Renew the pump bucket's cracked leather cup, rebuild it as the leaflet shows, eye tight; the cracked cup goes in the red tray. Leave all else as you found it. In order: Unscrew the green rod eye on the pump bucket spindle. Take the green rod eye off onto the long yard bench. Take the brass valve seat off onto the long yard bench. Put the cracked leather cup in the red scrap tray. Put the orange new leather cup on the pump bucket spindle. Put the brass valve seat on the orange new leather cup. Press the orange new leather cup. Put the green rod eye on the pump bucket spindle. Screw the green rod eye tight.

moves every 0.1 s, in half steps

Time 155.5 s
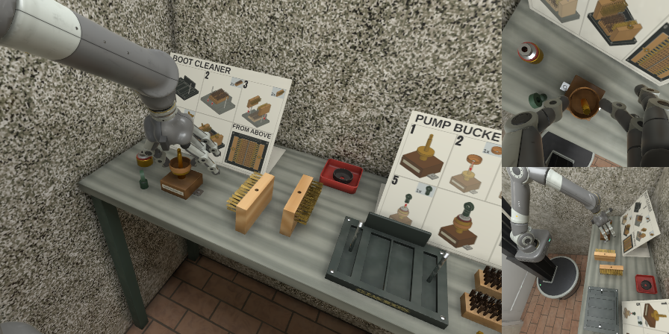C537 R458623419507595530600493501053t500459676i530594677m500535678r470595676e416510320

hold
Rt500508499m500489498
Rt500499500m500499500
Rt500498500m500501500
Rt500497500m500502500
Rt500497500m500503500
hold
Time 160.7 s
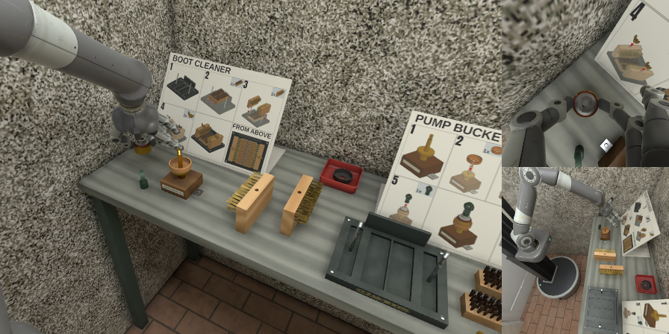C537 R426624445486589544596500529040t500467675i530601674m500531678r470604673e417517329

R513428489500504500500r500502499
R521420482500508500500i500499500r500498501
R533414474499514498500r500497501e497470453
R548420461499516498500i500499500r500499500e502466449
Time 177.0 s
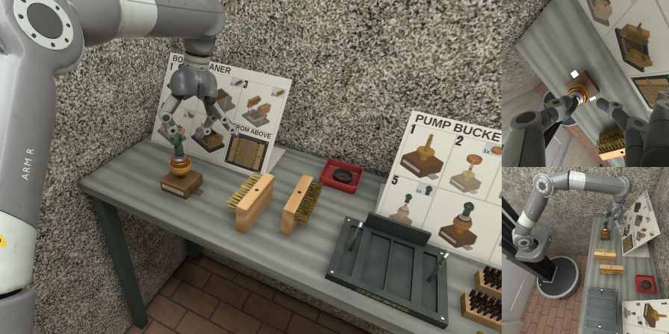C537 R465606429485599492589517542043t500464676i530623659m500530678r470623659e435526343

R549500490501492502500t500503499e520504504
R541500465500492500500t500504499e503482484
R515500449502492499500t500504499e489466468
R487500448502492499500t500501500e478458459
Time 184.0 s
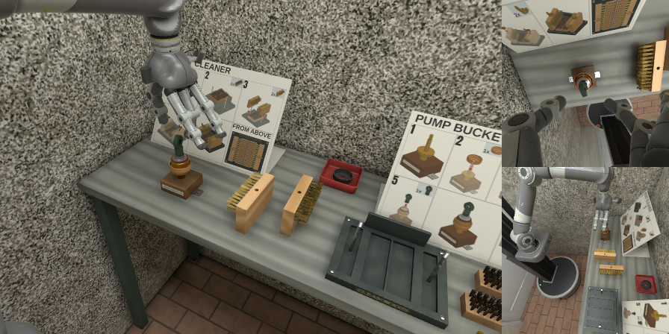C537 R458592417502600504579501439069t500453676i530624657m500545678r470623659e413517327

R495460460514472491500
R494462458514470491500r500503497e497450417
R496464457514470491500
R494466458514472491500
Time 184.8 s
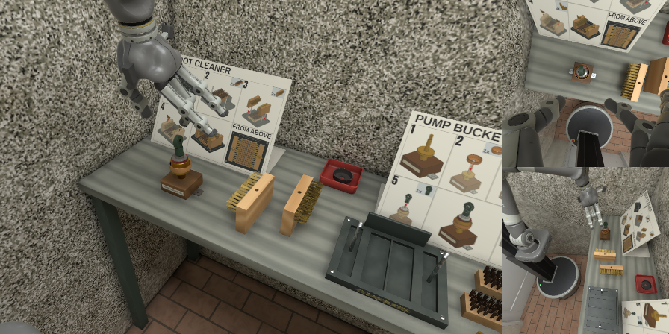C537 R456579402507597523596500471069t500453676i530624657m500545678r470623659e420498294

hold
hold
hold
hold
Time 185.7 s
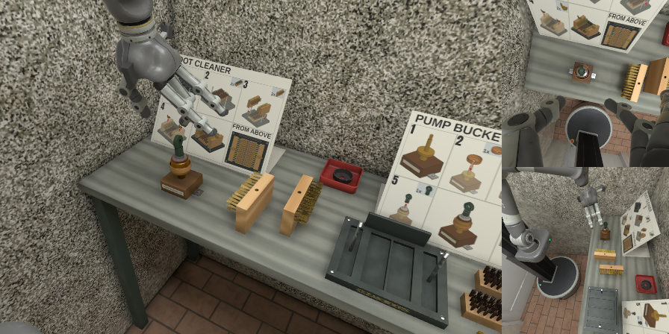C537 R456579402507597523596500471069t500453676i530624657m500545678r470623659e420498293

done
